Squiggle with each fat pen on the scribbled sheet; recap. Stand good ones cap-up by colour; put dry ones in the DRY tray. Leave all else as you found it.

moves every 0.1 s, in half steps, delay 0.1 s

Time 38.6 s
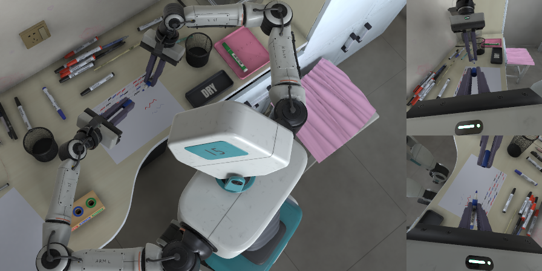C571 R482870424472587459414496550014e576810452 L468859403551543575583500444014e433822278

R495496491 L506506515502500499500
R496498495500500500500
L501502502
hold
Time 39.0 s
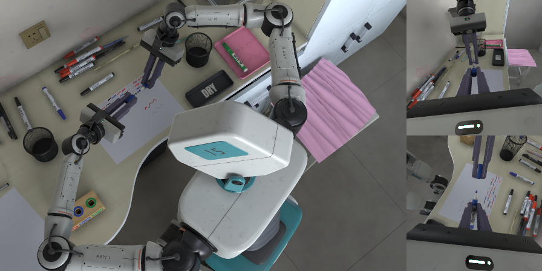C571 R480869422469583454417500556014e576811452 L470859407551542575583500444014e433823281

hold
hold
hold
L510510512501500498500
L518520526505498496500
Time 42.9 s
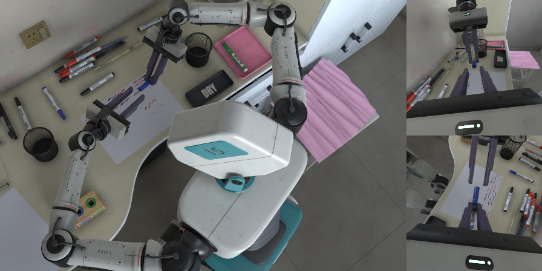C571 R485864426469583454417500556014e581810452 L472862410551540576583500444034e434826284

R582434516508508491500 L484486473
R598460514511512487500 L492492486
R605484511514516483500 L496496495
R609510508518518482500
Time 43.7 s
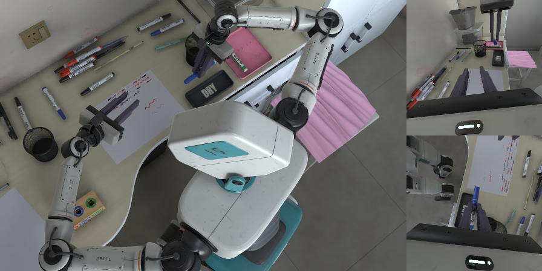C571 R526865430480596481434501575014e614808445 L469860406551540576583500444034e434826280

R535580500513514486500
R517564501508508491500
R506542500
R502522499
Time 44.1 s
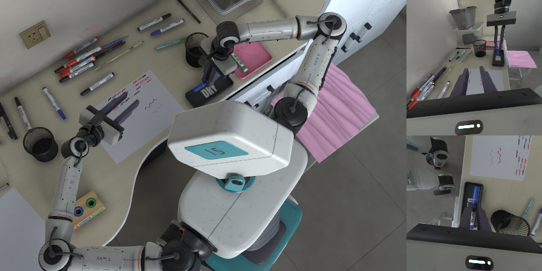C571 R530879430486598489439500579014e615810445 L469860406551540576583500444034e434825280

R500510500 L500500500
hold
hold
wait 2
R500522500
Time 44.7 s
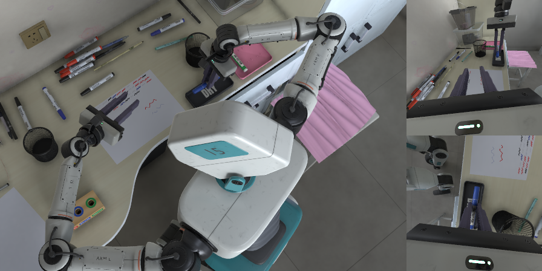C571 R531881430486598489439500579014e615810445 L469860406551540576583500444034e434826280

R501546498
R501548498
R500536500
R500524500502502499500
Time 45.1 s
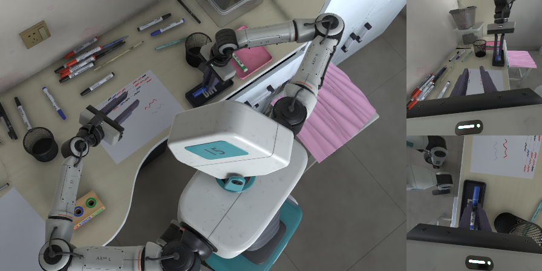C571 R531888430486598489439500579014e614811445 L469860406551540576583500444034e434826280

R500516500
R500508500500500500500
hold
hold
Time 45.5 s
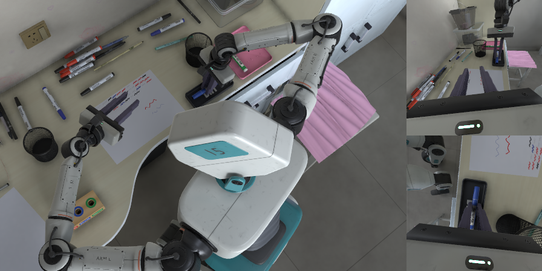C571 R531892430486598489439500580014e613812445 L469860406551540576583500444034e434826280

R500502500499500502510
R500502500499500502506
hold
R500502500
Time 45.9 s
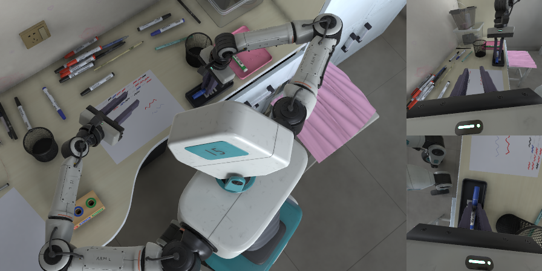C571 R531892430486598489439500580014e614812445 L469860406551540576583500444034e434826280

hold
R500500500500500500500
hold
hold
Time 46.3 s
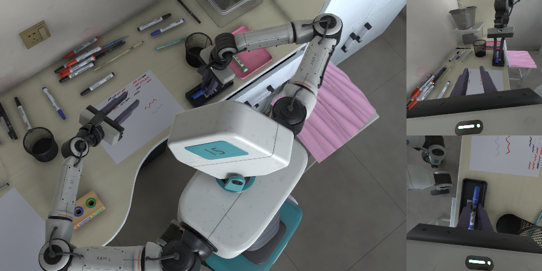C571 R531892430486598489439500580020e614812445 L469860406551540576583500444034e434826280

R501486502
R501460502
R504440505500508500514
R508438514500524500500
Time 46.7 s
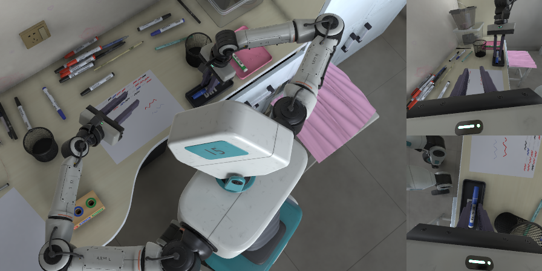C571 R531886430486598490440500580020e614811445 L469860406551540576583500444034e434826280

R518444526500542500500
R526452538499558498500
R532462547499566498500
R534470553500566500500
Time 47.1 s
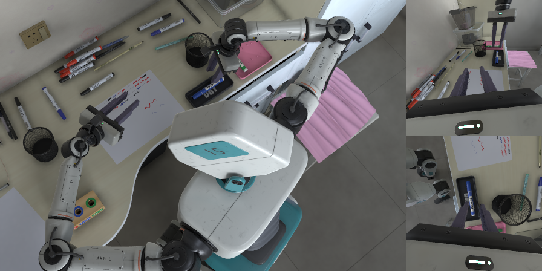C571 R536874438483598496478500598034e623809440 L469860406551540576583500444034e434826280

R537478556500566500500
R539484557500566500500e531504479
R541492557500566500500e527508478 Le499496498
R542498559500568500500e524508481
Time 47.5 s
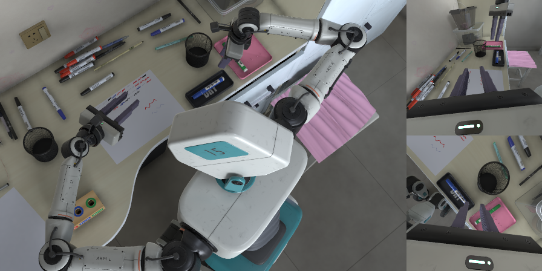C571 R545870451483598505528500596034e630810435 L469860406551540576583500444034e434825280

R541508557500568500500
R540522553499566498500
R534530544501558498500
R523536529502548499500
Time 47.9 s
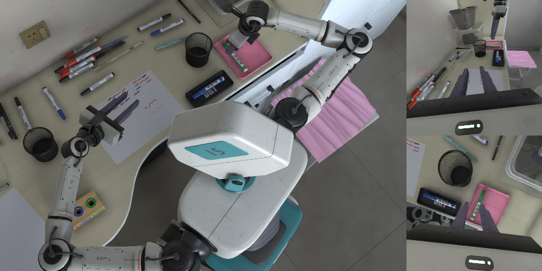C571 R553874462488599512570500571034e633810432 L469860406551540576583500444034e434825280

R513532515502530499500
R506524507500512500500
R501514502
R500506500
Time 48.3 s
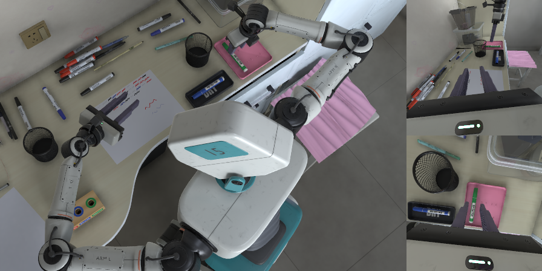C571 R555879464489598514579500561034e633810432 L469860406551540576583500444034e434825280

R500502500
hold
hold
hold
R498524501
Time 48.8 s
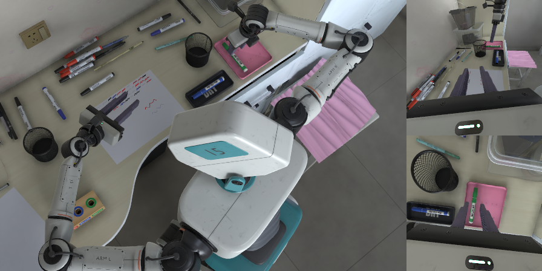C571 R555880464489598514579500561034e633810432 L469860406551540576583500444034e434825280

R498548499
R498550501500502500500
R498540501
R499530498
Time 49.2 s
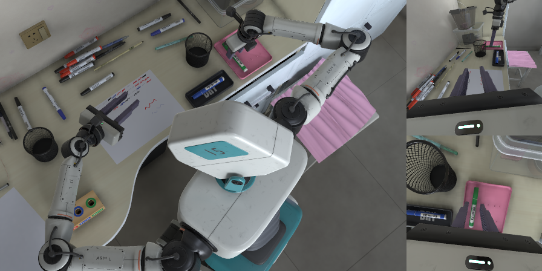C571 R554888465489598514580500560034e632810433 L469860406551540576583500444034e434825280

R500520500500500500466
R500510500
hold
hold
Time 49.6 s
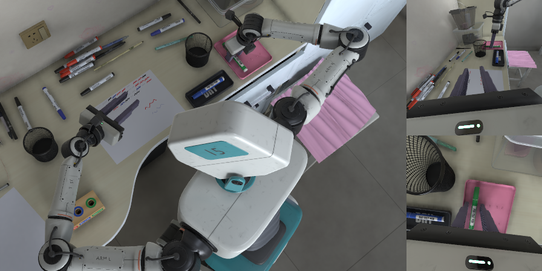C571 R554892464490599513580500560020e632810434 L469860406551540576583500444034e434825280

hold
hold
R500494500
R499468498 L502500499
R494436495500496500500 L504500499
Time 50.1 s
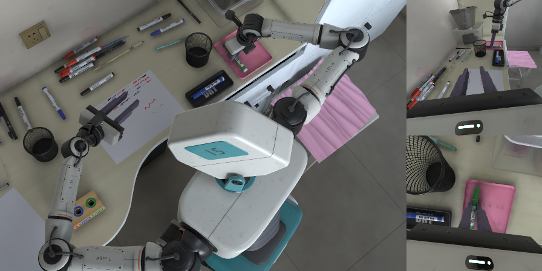C571 R554891464490599513580500560014e632809433 L469860406551540576583500444034e434825280

R483408490501482504500 L505500496
R468392482501466510500e503504497 L508500498
R450390471500448515500e494506502 L508500498
R436398460499436517500 L508500498498500501500
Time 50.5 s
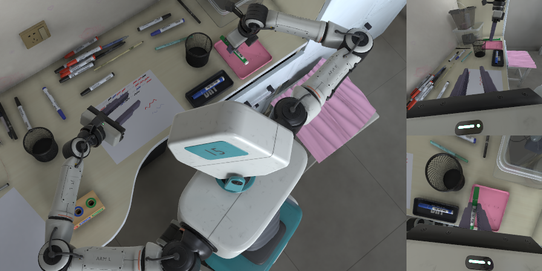C571 R549870461482598512567504574014e633810432 L471860405551540576583500444034e434825279

R422412452499432517500 L507502496
R411428444499432517500 L510502497
R401444439499432519500 L508500498
R398460434497432520500 L508498498499500502500
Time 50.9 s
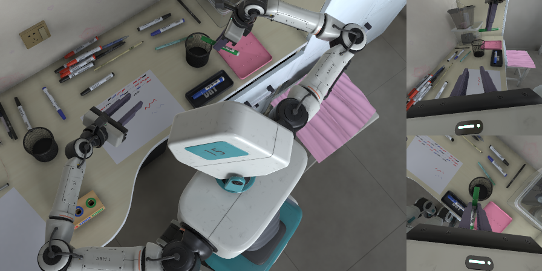C571 R534853452468595500528509596014e627809438 L472860405551540576583500444034e433824279

R395478430497432520500e429482537 L508500498
R395492430499432519500e427482536 L510500497
R399508429500432521500e420488531 L509502495
R403526430500432521500 L507502496
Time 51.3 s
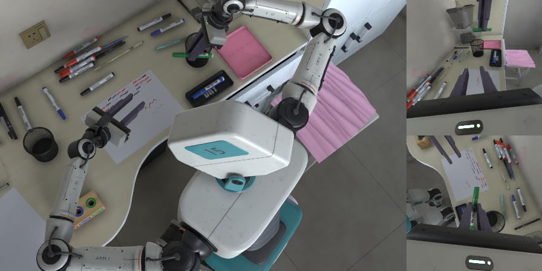C571 R509848435461589477468510594014e606805448 L475860404551542576583500444034e433823279

R410546434499432519500 L508500498
R420562440499434519500 L508500498498500501500
R441570454499446517500 L506500498
R464568469499460513500 L506500498
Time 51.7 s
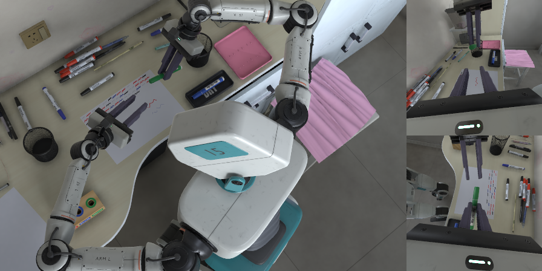C571 R490858421466583457425503566014e587809452 L476860404550542575583500444034e433821279

R482552482500478508500
R491534492 L502500499
R497518497 L502498499
R500508500
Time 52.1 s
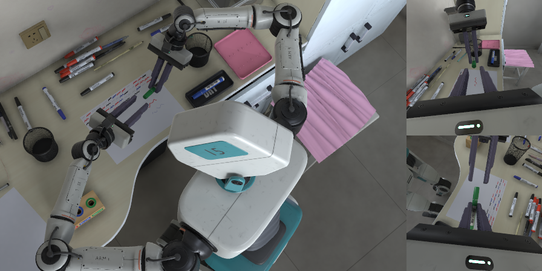C571 R486868417468582452417500555014e583812452 L477860403550542575583500444034e433821279

hold
hold
hold
R500500500 L511510518
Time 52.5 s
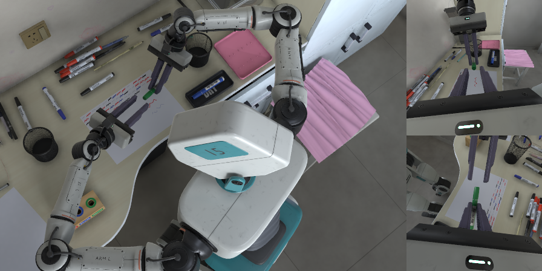C571 R486869417468582452417500556014e583813452 L477860403551542575583500444034e433821279

L523520535
L526522540
L522520533
L515514523
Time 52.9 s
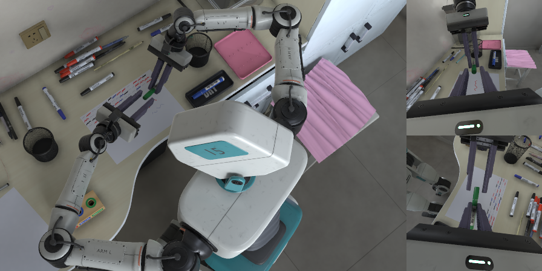C571 R486869417468582452417500556014e583813452 L481864410551542575583500444034e434823285

L508508514500498500466
L502502508
hold
L500500500
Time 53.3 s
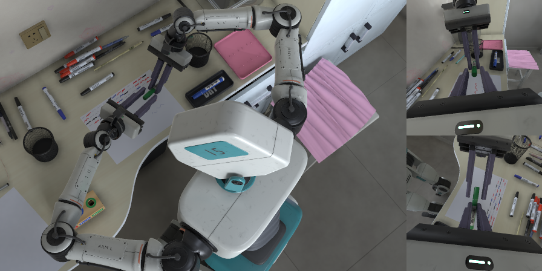C571 R486869417468582452417500556014e583813452 L483865413550542576583500445024e434823290

hold
hold
L499500498
R503502503 L495496491
R507506509 L488490481
